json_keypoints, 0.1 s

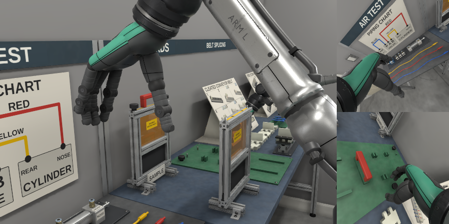R 529 -436 62, 0 0 -100, 79 61 0, 49, tips 15 15 124, 24 78 125, 6 78 125, -10 40 66, -21 40 59. L 380 459 359, 0 0 -100, -100 0 0, 96, tips 15 12 123, 21 -106 124, 4 -106 125, -13 -107 122, -28 -104 102. Base. Camera 105 806 465, 51 -83 -21, -85 -52 -2
{"right": {"points": [529.7, -436.8, 181.9, 502.0, -457.3, 62.0, 556.2, -415.3, 61.9], "thumb": [15.0, 14.7, 124.0], "index": [23.6, 78.3, 125.2], "middle": [6.4, 78.3, 125.2], "ring": [-10.0, 40.4, 65.9], "little": [-21.2, 39.6, 59.3]}, "left": {"points": [380.5, 459.4, 479.5, 322.3, 459.5, 359.5, 438.3, 459.3, 359.4], "thumb": [15.0, 12.0, 123.1], "index": [21.1, -105.7, 124.2], "middle": [4.0, -106.2, 125.3], "ring": [-12.6, -106.9, 121.5], "little": [-28.1, -104.4, 102.2]}, "base": [0.0, 0.0, 0.000]}

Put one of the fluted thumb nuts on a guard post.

{"right": {"points": [566.9, -445.8, 191.6, 539.1, -466.7, 71.7, 593.6, -424.5, 71.5], "thumb": [14.9, 13.9, 124.0], "index": [23.6, 78.3, 125.1], "middle": [6.3, 78.3, 125.2], "ring": [-10.0, 40.4, 66.0], "little": [-20.9, 39.6, 59.4]}, "left": {"points": [380.7, 459.5, 479.3, 322.5, 459.5, 359.4, 438.5, 459.4, 359.3]}, "base": [0.1, 0.0, 0.000]}
